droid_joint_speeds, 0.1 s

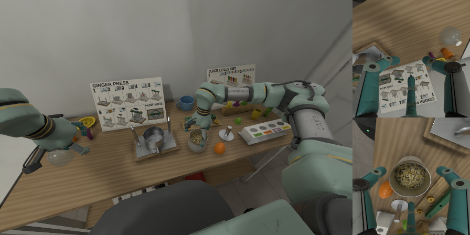R joints 92 50 -99 114 -122 99 -137, 449 -244 108, 0 0 -100, 99 -16 0, 117, tips 0 -67 147, 58 34 148, -57 33 147. L joints 144 43 -145 134 -111 63 163, 439 250 231, 37 3 -93, -16 99 -3, 56, tips 0 36 147, 31 -18 146, -31 -18 147. Torso joints 402. Base. Head -16 43. Camera 105 -23 592, 70 -20 -69, -27 -96 0

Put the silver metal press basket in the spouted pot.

[-0.10, 0.00, -0.03, 0.01, -0.07, -0.09, 0.07, 0.26, 0.000, -0.107, -0.011, 0.128, 0.080, -0.020, -0.116, 0.069, -0.010, 0.00, 0.00, 0.00, 0.00, 0.00, 0.00, 0.00, 0.61, 0.000, 0.000, 0.000, 0.000, 0.000, 0.000, 0.000, 0.000, 0.000, 0.000, 0.000, 0.000, 0.00, 0.00, 0.00]
